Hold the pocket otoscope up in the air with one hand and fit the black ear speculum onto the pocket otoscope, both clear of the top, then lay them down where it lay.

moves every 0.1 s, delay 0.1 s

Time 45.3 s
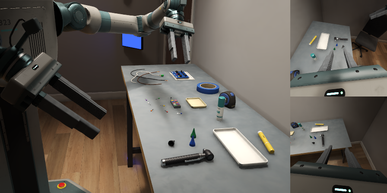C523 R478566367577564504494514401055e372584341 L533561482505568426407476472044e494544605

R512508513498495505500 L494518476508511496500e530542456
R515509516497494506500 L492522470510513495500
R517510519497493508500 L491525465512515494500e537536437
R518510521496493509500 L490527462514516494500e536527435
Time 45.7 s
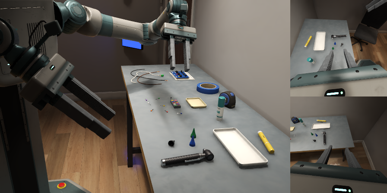C523 R483569372572569507499511401055e379583342 L531568474499574433403483482044e502552593

R518510522496493509500 L490527460515517493500
R519511522496492509500 L490528459515518493500
R519511522496492509500 L490528460515518493500
R519511523496492509500 L490529460515518493500
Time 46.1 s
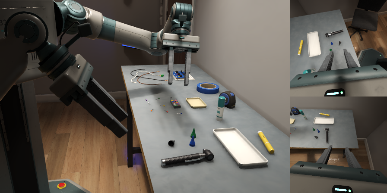C523 R489573379563577509506507400055e390579344 L528578461493585448400492500044e514561571

R519511523496492509500e531483507 L490529461515517493500
R519511522496492508500e528478504 L491529461515517493500
R519511522496492508500e529479505 L491530463515517493500e512499437
R519511521496493508500 L492532465515518493500e512491444
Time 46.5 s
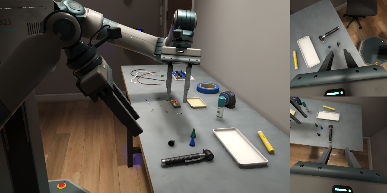C523 R496577387554584511515503401055e401574347 L526588447491593465402498520044e521564548

R518510521496493508500 L493537472514517493500e509489453
R517509519496493508500e527483510 L495540480513516494500e504496461
R512506515497495506500e519480504 L496535489510512495500
R508504510498496504500e511483500 L497525495507508496500
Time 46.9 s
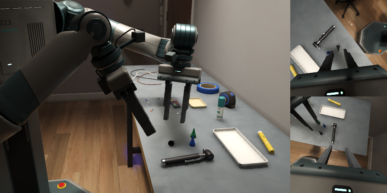C523 R503581394544589511523501403055e411568350 L524601438492598483408499539044e524562532

L498514499
L498505500
hold
hold
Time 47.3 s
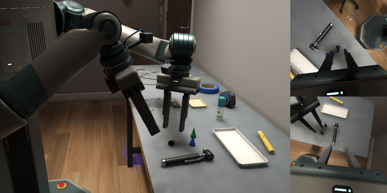C523 R505582395542590511526500403055e414564350 L523606438494599488410500543044e524563527

hold
hold
hold
R498498500 L498498500
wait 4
L499502500
L498506499
L498513498
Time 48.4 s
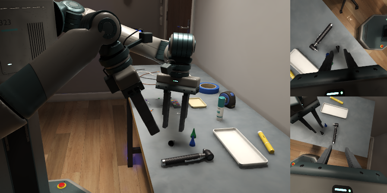C523 R504581395542590511526500403055e414563350 L523606437494599488410500543044e524563527

L498519497
L499524496
L499525496
L499521497
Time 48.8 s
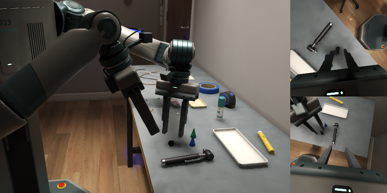C523 R504581395542590511526500403055e414563350 L523612436494599488410500543044e523566527

L499514498
L499507499
hold
hold
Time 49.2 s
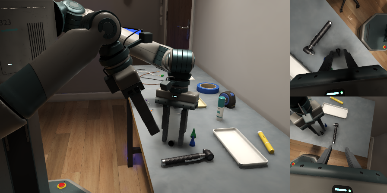C523 R504581395542590511526500403055e414563350 L523618435494599488410500543044e521568527

hold
L499499500500500500460
L499499500500500500460
L499499500500501500473
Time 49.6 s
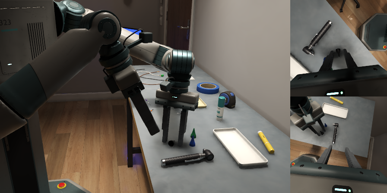C523 R504581395542590511526500403055e414563350 L523618435494599488410500543027e521568527

hold
hold
hold
L499492500500498501500
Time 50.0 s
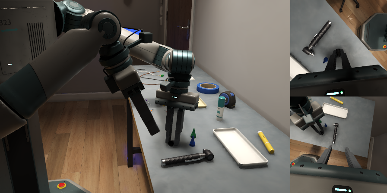C523 R504581395542590511526500403055e414563350 L523618435494599488410500544018e521568527

R499500501 L499484500500497502500
R502502504 L500472500500494505500
R508506508 L502464500500491508500
R518514515 L507463500500487511500
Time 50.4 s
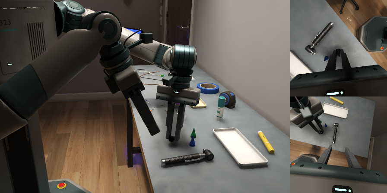C523 R505582396542590511526500403055e414564350 L523613435491599487408497540018e522567527

R528521521 L511468500500484513500e506483498
R535528526500501500500 L515476500500482514500e507480500
R538533529 L517480500500481515500
R537538526 L518483500499482514500
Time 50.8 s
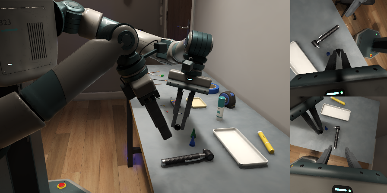C523 R515590403541591511525500403055e420566356 L527603435479597485404482522018e524561526

R532540520 L516484500499483514500
R523534512 L513487500499486510500
R514525506 L508491499500490507500
R506513502 L503494499
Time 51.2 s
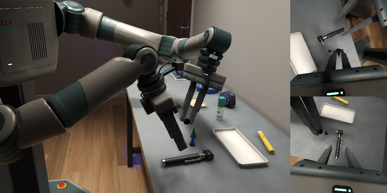C523 R525602409541591511525500403055e426570365 L533598436468592479405468504018e525558527

hold
hold
L499499500500500500500
hold
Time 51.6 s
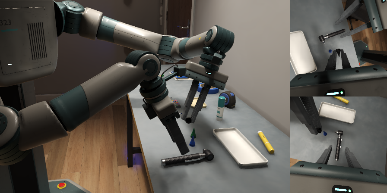C523 R526605410541590511525500403055e426572367 L534597435467592478406466501018e525558527

hold
R500501500
R501503500
R503508501
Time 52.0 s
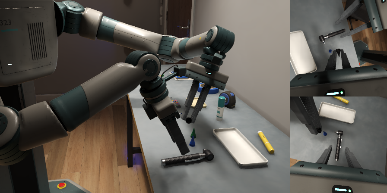C523 R527605410541590511525500403055e426572367 L534597435467592478406466501018e525558527

R505513502
R508518503
R509521503
R509520503
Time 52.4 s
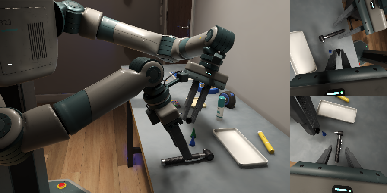C523 R529610410541590511525500403055e427573368 L534597435467592478406466501018e525558527

R508518502500499499500
R506514501
R504509501
hold
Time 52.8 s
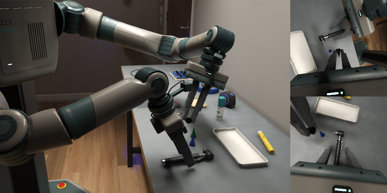C523 R532616411541590511526500403055e428575371 L534597435467592478406466501018e525558526

hold
R499499500
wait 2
R499499500500500500460
R499499500500500500460
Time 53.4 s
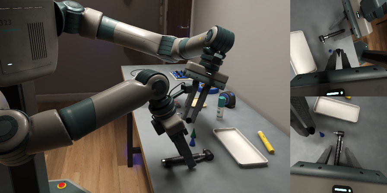C523 R532617411542590511526500403055e428576371 L534597435467592478406466501018e525558527

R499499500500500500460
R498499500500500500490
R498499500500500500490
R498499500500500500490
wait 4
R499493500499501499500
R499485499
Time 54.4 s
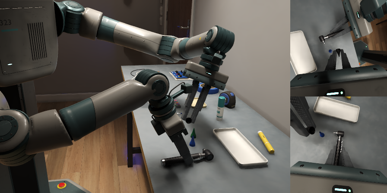C523 R532617411542590511526500403022e428576371 L534597435467592478406466501018e525558527

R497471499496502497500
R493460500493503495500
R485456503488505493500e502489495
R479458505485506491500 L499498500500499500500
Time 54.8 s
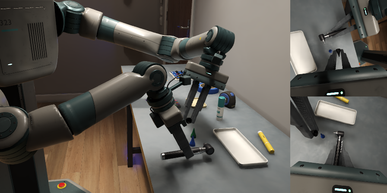C523 R532610411544589507524496403022e428573370 L534598435466592478406466501018e525558527

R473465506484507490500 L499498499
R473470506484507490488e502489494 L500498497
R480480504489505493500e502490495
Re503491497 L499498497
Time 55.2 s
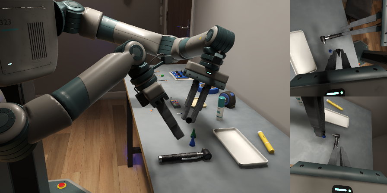C523 R524597413554583488515476404000e428570368 L534597435466592478406466501018e525558526

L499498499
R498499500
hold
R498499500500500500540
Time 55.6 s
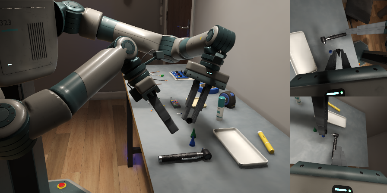C523 R522595414556581482512471405000e429568367 L534597434467592478406466501018e525557526

R499501500501500500540
R501504499503500502540
R503510499507500504526
R505517498512500507500
